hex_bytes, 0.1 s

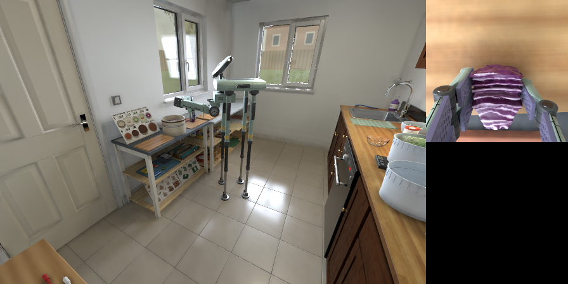R -258 635 2130, 8 100 -5, -53 0 -85, 52. Base. Camera 1467, 0 41 91, 100 1 0

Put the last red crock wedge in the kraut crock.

80B80078D800800800AB0800800800
